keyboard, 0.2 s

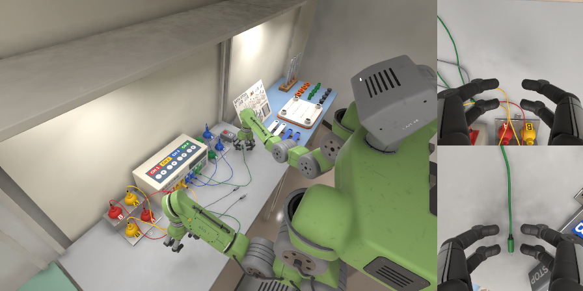R 185 962 1012, 0 100 0, -100 0 -1, 31, tips 18 -23 130, 18 24 131, -18 24 131, -18 -24 131. L -116 877 393, 0 100 0, -57 0 -82, 33, tips 18 25 131, 18 -25 130, -18 -25 130, -18 25 130. Base. Camera 977, 2 68 73, 100 -3 0

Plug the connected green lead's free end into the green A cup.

R> a1 f14 x8 thumb 0 1 0 index 0 -2 0 middle 0 -2 0 ring 0 2 0 L> x1
